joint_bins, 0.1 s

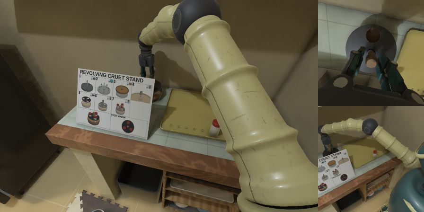R joints 122 -7 11 55 -7 -68 42, 970 -43 145, 0 0 -100, -47 -88 0, 41. Torso joints 596. Base. Camera 135 -11 595, 76 -10 -64, -12 -99 0

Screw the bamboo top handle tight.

127 132 135 129 119 128 90 93 128 128 128 128
